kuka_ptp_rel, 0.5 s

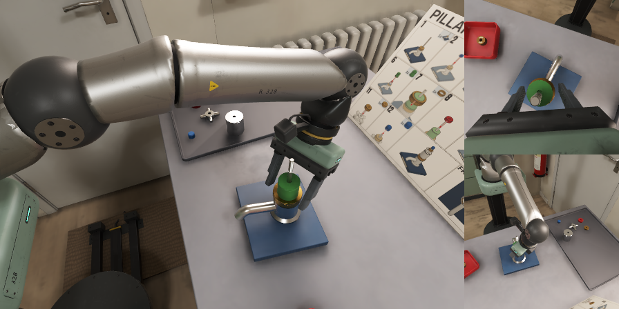R joints 2 68 4 39 -15 97 -25, 674 -56 95, -39 -20 -90, -45 89 0, 69. Torso joints 481. Base. Camera 527 -292 530, 13 63 -76, 95 -31 -9

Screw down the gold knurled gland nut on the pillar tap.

PTP_REL {A1 -0.89, A2 -9.78, A3 4.26, A4 20.09, A5 -14.57, A6 -17.54, A7 -24.49}
